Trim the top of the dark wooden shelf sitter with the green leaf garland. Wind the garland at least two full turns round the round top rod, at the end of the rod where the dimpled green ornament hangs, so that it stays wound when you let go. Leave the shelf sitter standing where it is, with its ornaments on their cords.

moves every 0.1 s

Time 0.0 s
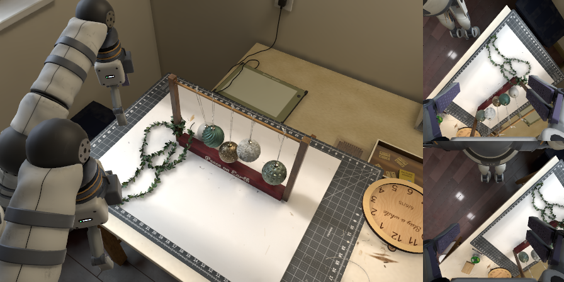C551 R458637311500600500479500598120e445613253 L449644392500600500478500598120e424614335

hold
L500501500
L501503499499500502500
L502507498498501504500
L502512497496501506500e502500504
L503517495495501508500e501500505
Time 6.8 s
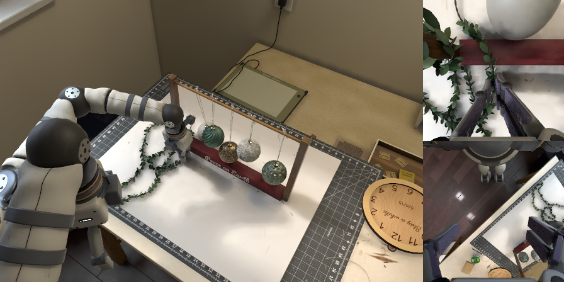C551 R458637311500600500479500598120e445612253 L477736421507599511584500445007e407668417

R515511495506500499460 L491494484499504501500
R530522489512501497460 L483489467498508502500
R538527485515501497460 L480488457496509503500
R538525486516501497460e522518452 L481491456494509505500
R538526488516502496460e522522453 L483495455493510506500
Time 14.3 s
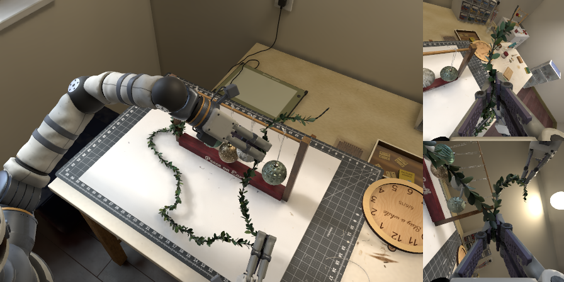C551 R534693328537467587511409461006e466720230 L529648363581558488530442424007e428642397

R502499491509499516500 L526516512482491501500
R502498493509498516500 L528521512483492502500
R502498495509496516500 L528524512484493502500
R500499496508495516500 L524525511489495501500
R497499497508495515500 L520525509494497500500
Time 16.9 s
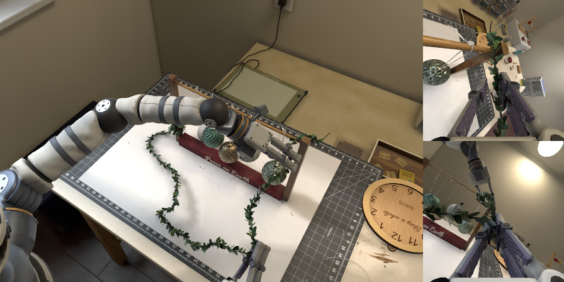C551 R530693323544466583565448445006e463722223 L550673372581556482540425448034e439657394

hold
hold
R500500499501498504500 L495496501
R500499499503496510500 L487489503
R499497498505495515500 L480486505501499499500
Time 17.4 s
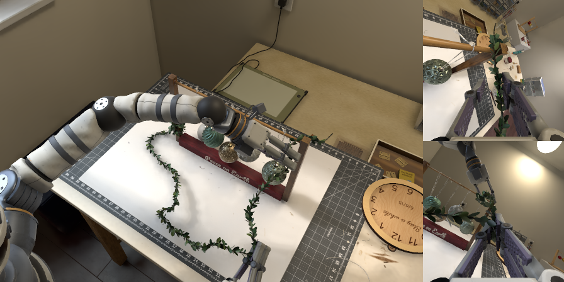C551 R530693323543467584570454446006e464721222 L548671373581556482540425448034e437656396

R499495498505494517500 L477491506503498498500
R498493498505494517500 L477496506505497495500
R499491498505494517500 L478499507507496493500e477500519
R498488498503495518500 L481501506509496492492e480503516
R498486498501495518500 L484501506511496492500e484502512
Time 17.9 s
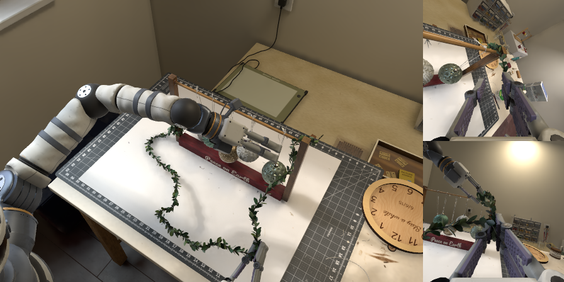C551 R530689322545474586585483450006e466715217 L536669376587548492536426443034e425655406

R498483498499496518500 L488502505512497492500e488503509
R498478498496497518500 L490503505513498493500
R497469498493498517500 L493503505514499494500
R496465498491499517500e516433485 L494505505515500496500
R496462497491499517500e512426488 L496507505515500498500
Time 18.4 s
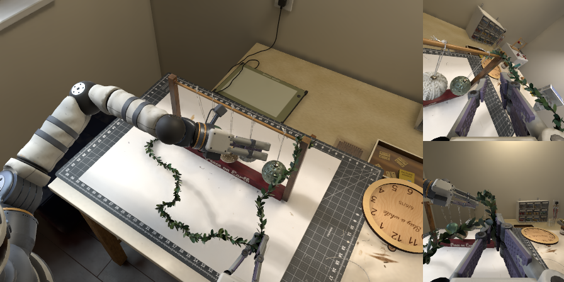C551 R528675321546495589589507454006e474693210 L531670379592538506530438427026e420656409

R496459497491499517500 L497508505515501498500
R496466497493499513500 L498508504512501499500
R497481499496500506500
hold
hold
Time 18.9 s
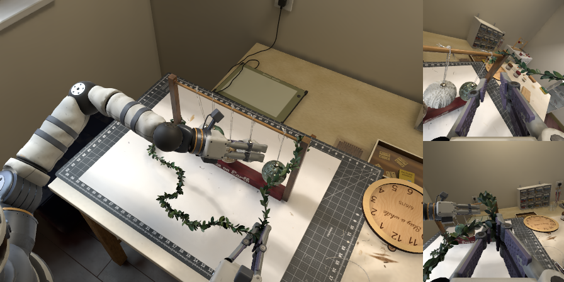C551 R527663320545512588586518453006e475670208 L530673380593535511528451418026e420657410

hold
hold
hold
R500500500
hold
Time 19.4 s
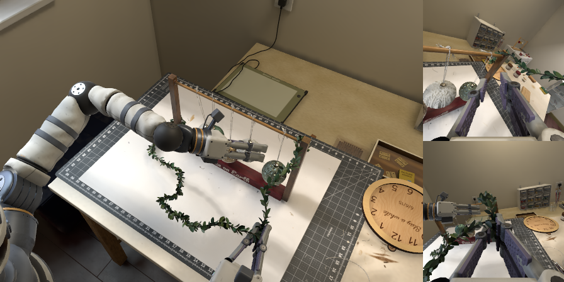C551 R527663320545512588587518453006e475670208 L531673380593535511528450418026e420657410

hold
hold
hold
hold
hold
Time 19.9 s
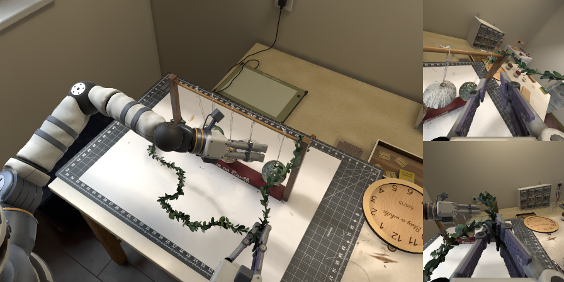C551 R527663320545512588587518453006e475670208 L531673380593535511528450418026e420657410

hold
hold
hold
hold
hold
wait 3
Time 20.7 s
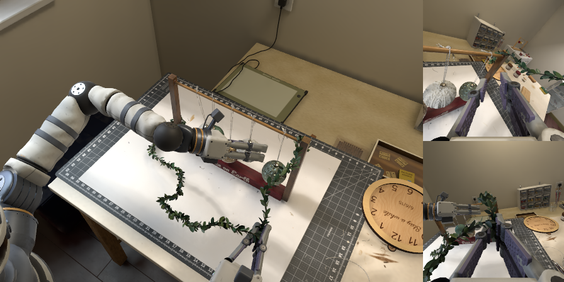C551 R527663320545512588587518453006e475670208 L531673380593535511528450418026e420657410

R497486504500501507500 L501502500503500500500
R495473508501502514500 L502504499506500501500
R493466511501503518500 L503505499507500501500
R495467512501504517500 L503505500506500501500
R497468513501503515500 L503505500506499501500
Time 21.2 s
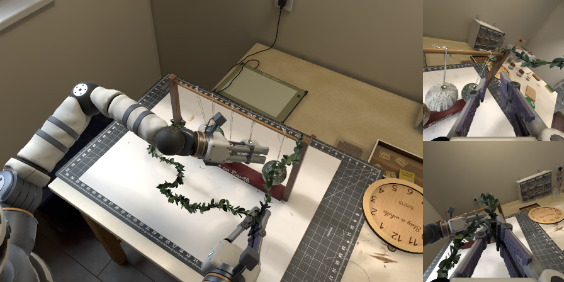C551 R525650324545521587578537451006e477660214 L532674380593535514529458414026e421656408

R498470515501502512500 L503505500506499501500
R501472516501502508500 L503505499507500501500
R504472518501502504500 L504505499507500502500
R507474519501501502500 L504504499506500501500
R509476519 L503504499506500501500
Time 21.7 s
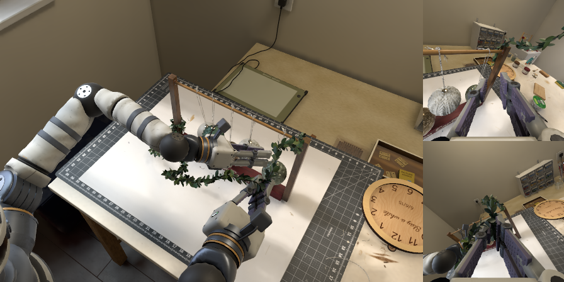C551 R526636333543526586571549449006e477650227 L534677380592535518530469410026e425655406

R511477520 L503505500506500501500
R512478521 L503504500506500501500
R515481522501502500500 L503505499507500501500
R515483521 L503504499506499501500e506501496
R511490513 L502503499504500501500e504503498
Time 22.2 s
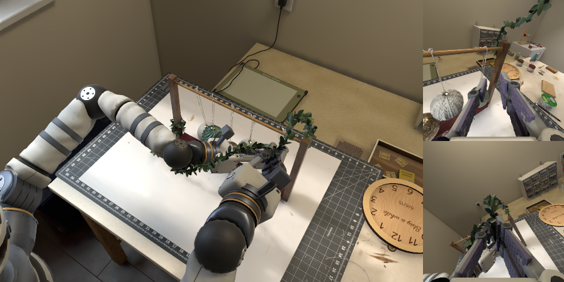C551 R532625344543527586570550449006e476645245 L535679379591535523531480407026e427655404

R505496505
L500500500500500500500
hold
hold
hold
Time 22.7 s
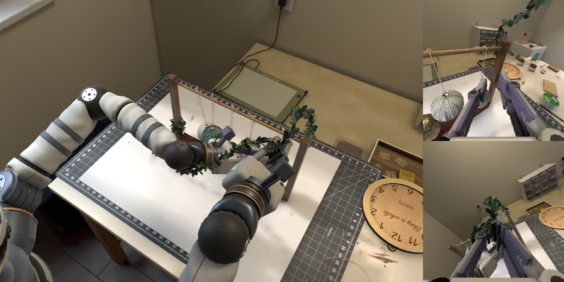C551 R533624345544526586570549449006e476644247 L535680379591535523531481407026e428656404

hold
hold
hold
R494501506
R489503511
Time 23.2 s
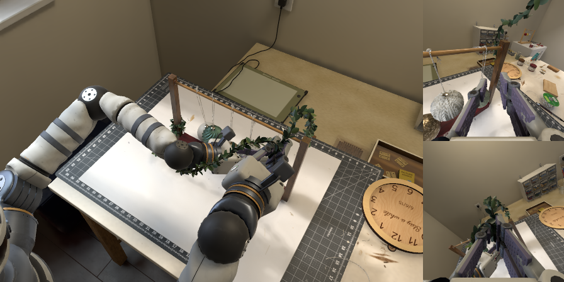C551 R532624346544526586570550449006e475644248 L535680379591535523531481407026e428656404

R486503511
R488503507
R493502503
R497501501
hold
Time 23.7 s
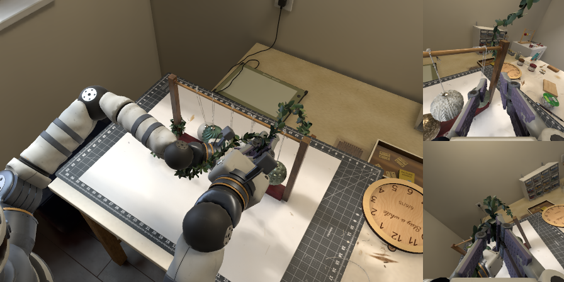C551 R527626349545526586570549449006e475643247 L535680379591535523531481407026e428656404

hold
hold
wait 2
R506500506
R512500511
R514500512
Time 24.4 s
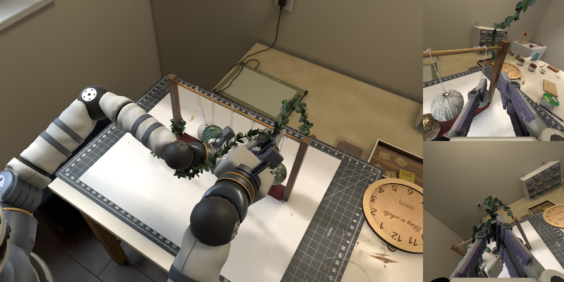C551 R530626352544526586570549449006e475644251 L535680379591535523531481407026e428656404

R512500509
R507500505
R503500502
hold
hold
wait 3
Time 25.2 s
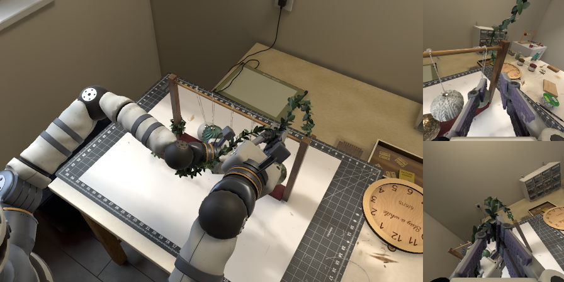C551 R533626354544526586570549449006e474644256 L535680379591535523531481407026e428656404

R498500501503500498500
R496500503507500496500
R495501504508500495500
R494501504508500495500
R495501502505499497500
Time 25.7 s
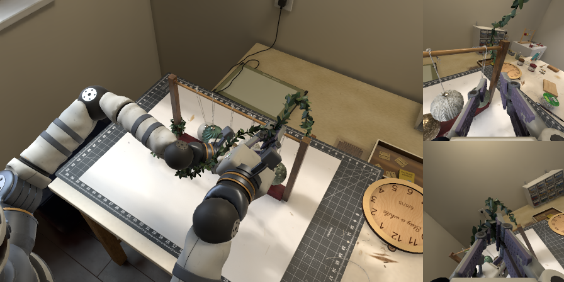C551 R531626356546514587573550453006e476647251 L535680379591535523531481407026e428656404

hold
hold
hold
hold
hold
R495501504
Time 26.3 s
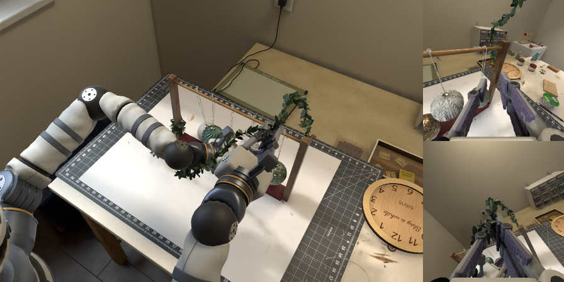C551 R530626356546512588574550455006e477647250 L535680379591535523531481407026e428656404

R490502508
R487502510
R487503508
R491502504
R497501501
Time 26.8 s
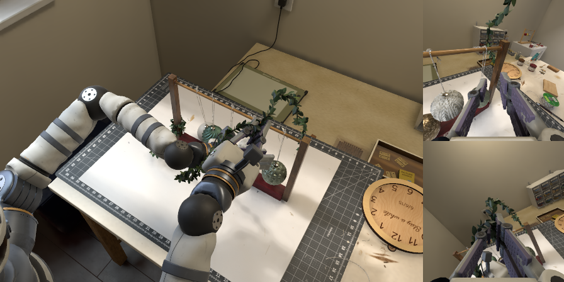C551 R525627359546512588574550455006e476646250 L535680379591535523531481407026e428656404

hold
hold
hold
hold
hold
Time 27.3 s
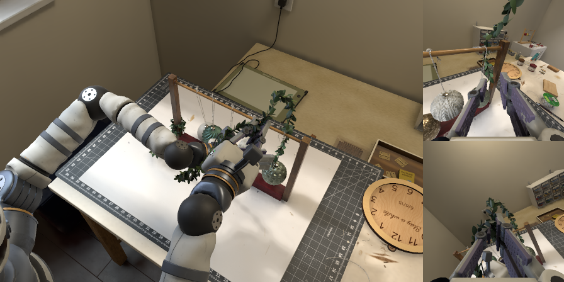C551 R525627359545512588574550455006e476646250 L535680379591535523531481407026e428656404

hold
hold
hold
hold
hold
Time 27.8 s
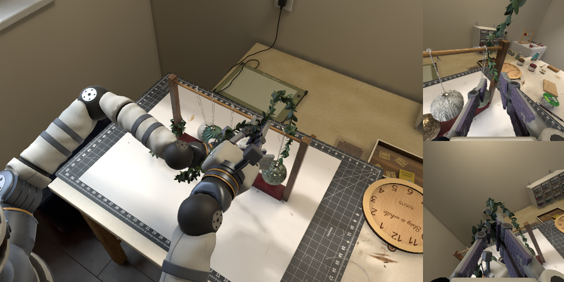C551 R525627359545512588574550455006e476646250 L535680379591535523531481407026e428656404

hold
L503512500504506499500
L508524500507513499500
L511527501508516498500
L513523502507514498500
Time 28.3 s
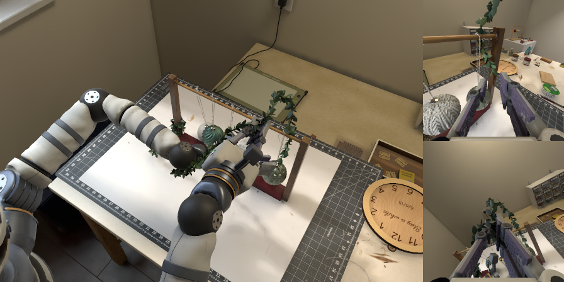C551 R525627359546512588574550455006e476646250 L539688380594532511515489402026e427660406

L514517501505509499500
L515512501
L517508501500500500500
L517505501
L511503500
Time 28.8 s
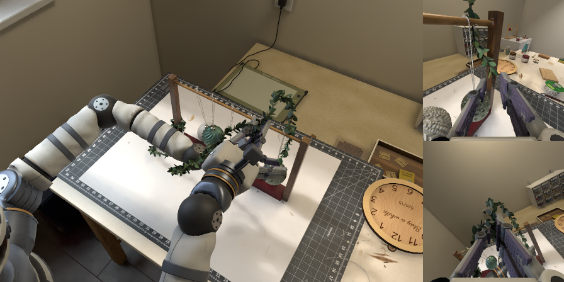C551 R525627359546512588574550455006e476646250 L547693380595531508511492401026e431663403

hold
hold
L500499500500500500474
hold
hold
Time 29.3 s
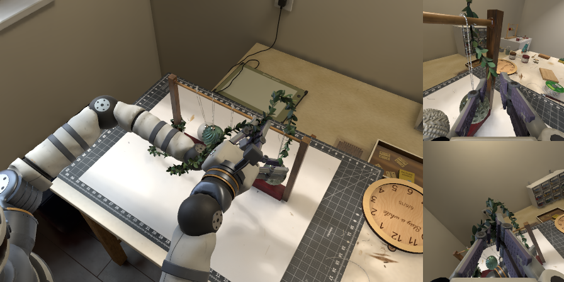C551 R525627359545512588574550455006e476646250 L548693380595531508511492401024e432663402

hold
hold
hold
hold
hold
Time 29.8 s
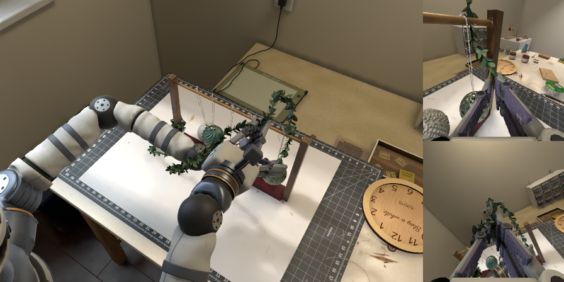C551 R525627359546512588574550455006e476646250 L548693380595531508511492401006e432663402

hold
hold
hold
hold
hold
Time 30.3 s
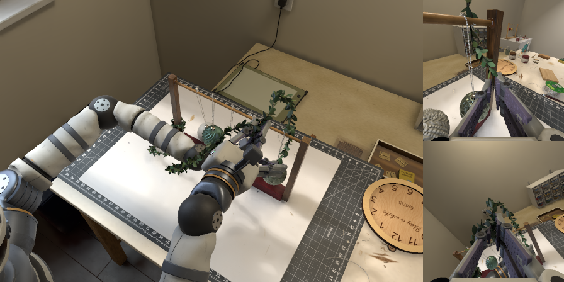C551 R525627359546512588574550455006e476646250 L548693380595531508511492401006e432663402

hold
hold
hold
hold
R503499496499500499500 L494496496488497498500
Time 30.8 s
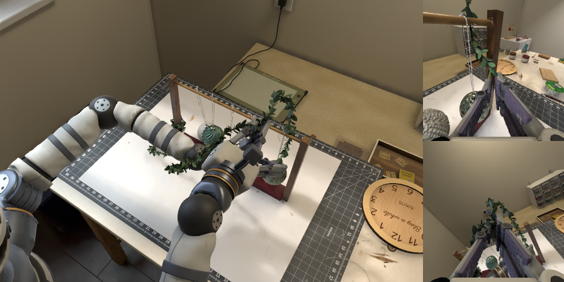C551 R525627359545512588574550455006e476646250 L547693380595531507511490401006e432663402

R506498491498500497500 L489491492477495497500e492511509
R507498488497500496500 L486489491472494497500
R507499488497500496500 L488488491472495497500
R507500487498500496500 L489487491473496498500
R506502486498499496500 L490485491474496499500
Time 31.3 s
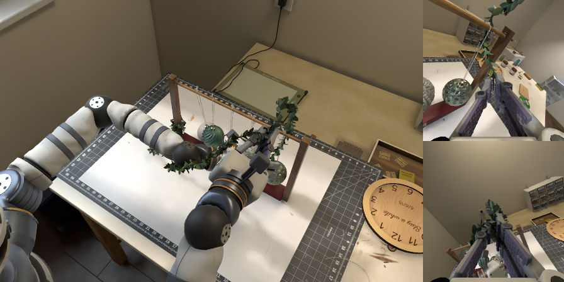C551 R529627353546513588577542453006e477646247 L541686375596529502518445419006e427667407

R505503486497499496500 L491485493475496499500
R504503486497499496500 L492484494476496499500
R503505487497500496500 L493484495477497500500
R503506486497499496500 L494483495478497500500
R503507486498499495500 L496483495479497500500e497501502
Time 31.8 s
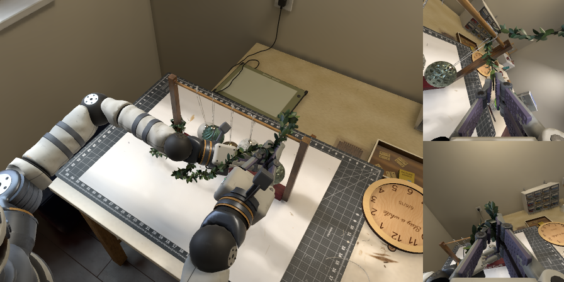C551 R531629346546514588581534452006e478648240 L537678372596527496522416450006e424667409

R502508487498499495500 L497482496480497501500e499502501
R502510487497499495500 L498482497480497501500
R502511487497499495500 L499482498480497501500
R502513487497499495500 L501481499481498502500
R501517487498499495500 L502481499482498502500
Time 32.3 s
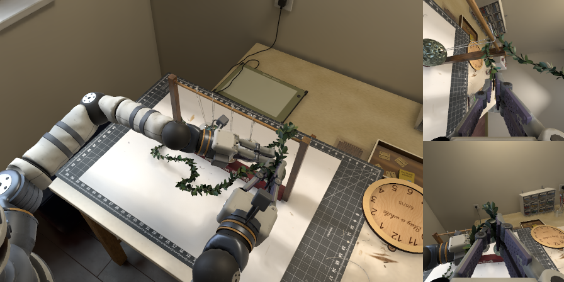C551 R532635339546513588584523452006e479651232 L537668371596528491526405484006e424666409

R500522485499499493500 L502482500482498503500
R499528483500499492500 L503483501482498503500
R498535482501498491500e501528474 L504481503482498503500
R498540483501498491500e501536476 L505483504483498503500
R499543485502498490500 L506484505483497503500
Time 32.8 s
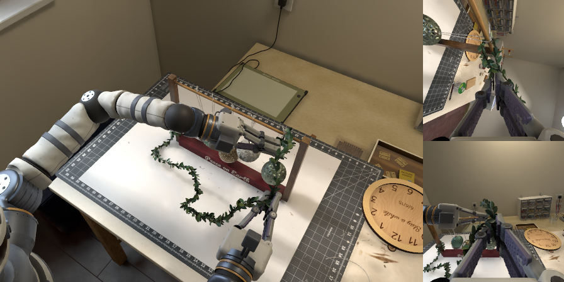C551 R531652330546505588588510453006e479663220 L539660372594529485531406516006e425663408

R501546488503499489500 L507484506482496504500
R502547491503499489500 L507484507482496504500
R504546493503499489500 L508485508482495504500
R505543496503499489500 L508488510482494504500e508500494
R506539499503500490500 L509489511481493504500
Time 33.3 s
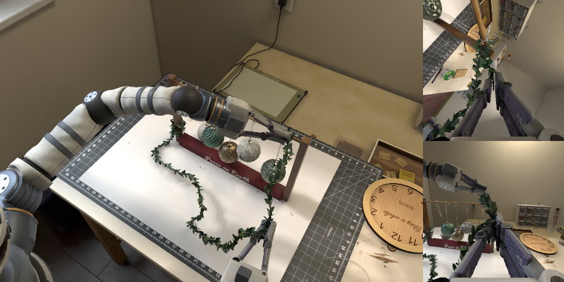C551 R533675326544492589589495455006e477688215 L543652377594531483535420548006e429661405

R506533501503501490500 L510492512480492504500
R505526502503501491500 L510493513479491504500
R504519502502501492500 L510496514478489505500
R502513502501501493500 L510499514476488505500
R501509502501501494500 L510501513475487504500
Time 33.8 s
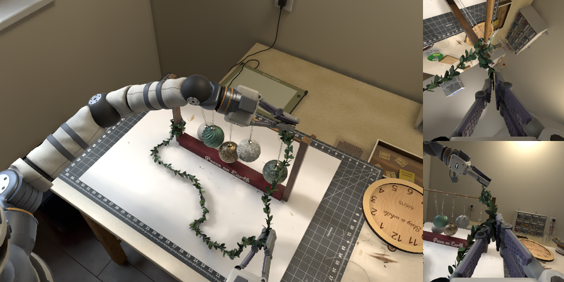C551 R535686327543482588587483454006e474703219 L548650383594533487529450582006e433659401

R501508501501501494500 L510503513474487504500
R501508501501501494500 L510505513474486504500e508503493
R501507501501500494500 L509506511474486504500e509504493
R500507501500500495500 L509507510473486503500
R500507500500501495500 L508508510473485503500
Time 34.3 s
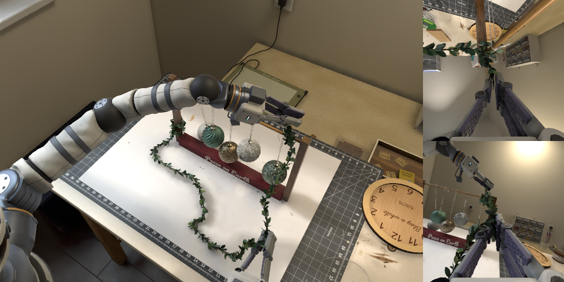C551 R535690328542476588585475453006e472709222 L553653389594534494508497600006e437660398

R499506500501501494500 L507507509474486503500
R499505500501501494500 L507506508475487502500
R498506500501501495500 L507508507479488502500
R498505500501501496500 L506508506482489502500
R497505501500501496500 L505508505486491501500
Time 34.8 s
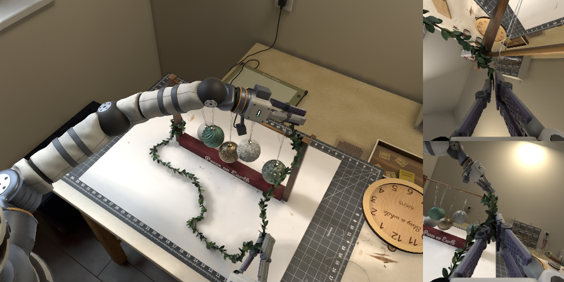C551 R534692328541471587581468451006e470714224 L556656393593536500486535592006e440660395

R497504501500501495500 L505508505490492501500
R496504500500501495500 L505508505495493501500
R496504500500501496500 L504508503498495501500
R495504500500501497500 L504508502501496502500
R495503500500500497500 L503509502504497502500
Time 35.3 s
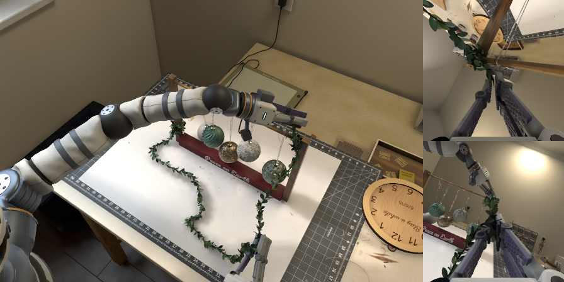C551 R532694328540468586578462450006e467717225 L559661395592539507476540588006e442661393

R494502500500500497500 L503508502507499502500e504504496
R494502501500500497500 L503508501507500502500
R496502501 L502505501505500501500
hold
hold
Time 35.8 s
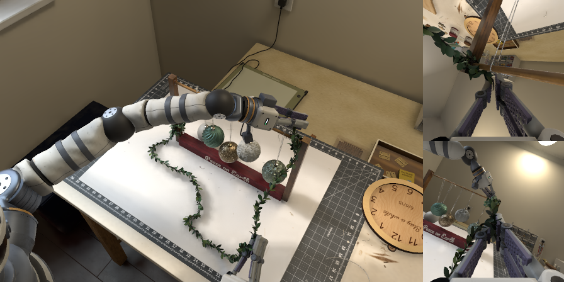C551 R530695328539467586576459450006e466719225 L559663396591540511475532591006e443662391

hold
R499500499502499504500 L500497500499499501500
R498499499504498507500 L499493500
R497499499505497508500 L499491500496497501500
R497500499506496508500 L499492500493496501500
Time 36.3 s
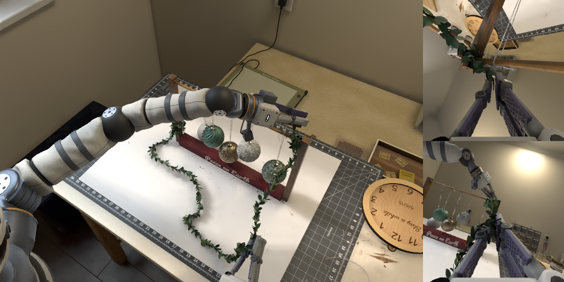C551 R529695328539466586582470451006e466719225 L559661396590541512472536589006e443660390

R498500499506496508500 L499494500489494500500
R498500499506496508500 L499495500486493499500
R498499499506496508500 L498496500482491499500
R497500499506496508500 L498498501479489499500
R497500499505496509500 L499499501476487498500
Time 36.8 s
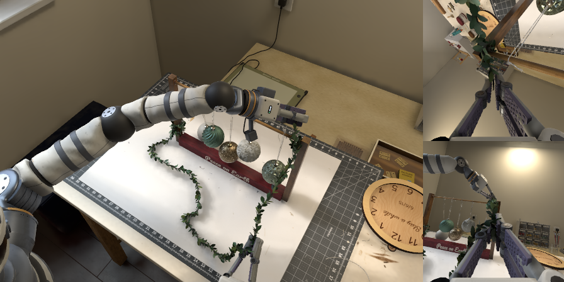C551 R528695327538463585588488455006e465720225 L558659396589544513460561568006e444658389

R498500499505496509500 L500500501473486498500
R498499499506496508500 L500501502471485497500e503503497
R498500499506496508500 L500503502470484497500
R497500499506496508500 L501505503470483497500
R497500499505496508500 L501505504470483497500
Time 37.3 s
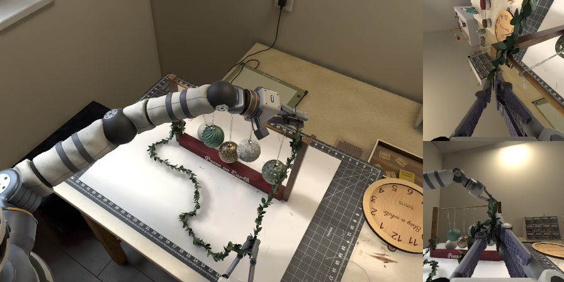C551 R527695327538460584592506461006e464721224 L558660397588546514452587515006e445659387

R498500499505495508500 L501506504470484496500
R498500499505496507500 L501507504473485497517
R499500499504497504500 L501505503483490498500
hold
R500500500500500500500
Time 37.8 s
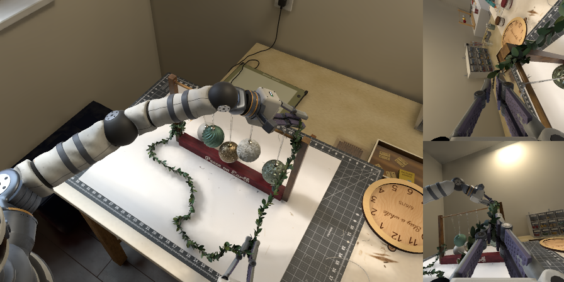C551 R526695326537459583593516467006e465720224 L559662399587547515456587479016e446660386

hold
hold
L500499500500500500511
L496495499
L491491499e495501509
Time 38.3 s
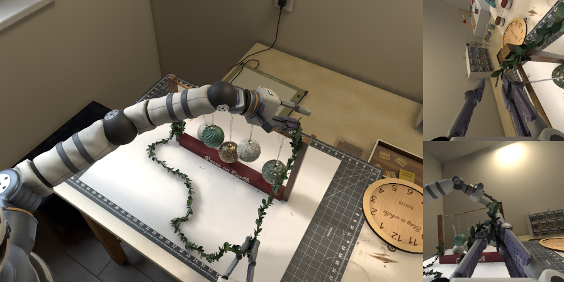C551 R526695327537459583593516466006e465720224 L558661398587547515457588479034e445659387

L483487498e490501516
L477485497e485500520
L475482497
L477486497
L486492498
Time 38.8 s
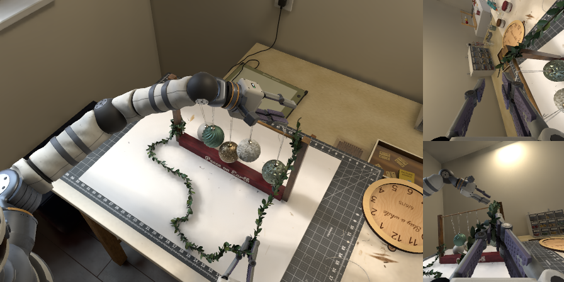C551 R526695326537459583593516466006e465721224 L547653397587546515457588479034e438659396

hold
hold
hold
hold
R498492500498502498500 L493497497515509501496
